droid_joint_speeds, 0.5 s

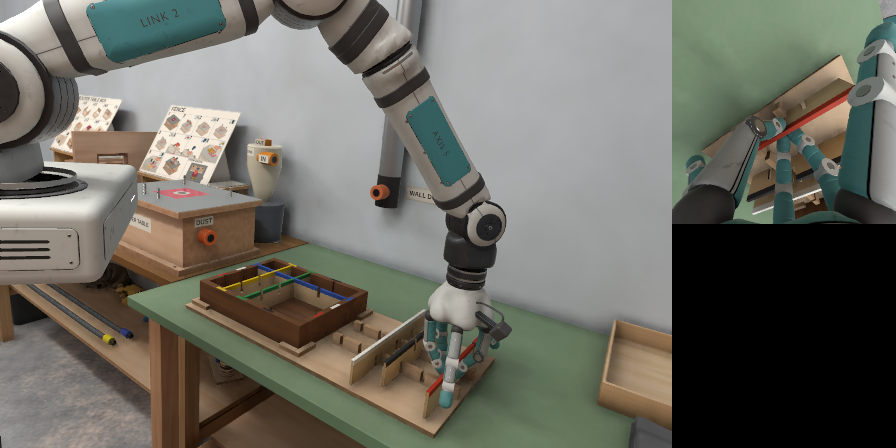R joints 3 57 84 0 39 -129, 664 -26 59, 0 0 -100, -59 80 0, 6, tips 0 -10 148, 111 -36 131, 7 9 148, -7 9 148, -111 -36 131. Torso joints 779. Camera 257 -583 456, 31 92 -25, 95 -29 8

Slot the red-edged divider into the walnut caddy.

[0.00, 0.00, 0.00, 0.00, 0.00, 0.00, 0.90, 0.000, 0.049, -0.044, -0.018, 0.006, 0.016, -0.027, -0.037, -0.040, 0.030, -0.038, -0.037, 0.018, 0.007, 0.016, 0.000]
